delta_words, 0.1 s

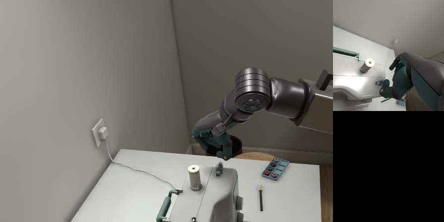R 35 545 715, 0 100 0, -67 0 74, 15, tips 17 24 104, 17 71 105, 6 36 87, -8 31 78, -18 32 70. Camera 897, -7 49 87, 99 14 0

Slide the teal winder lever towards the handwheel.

R right 13 up 28 away 3 tipaway 0 open 1t500500500i500500500m500500500r500500499l501500500
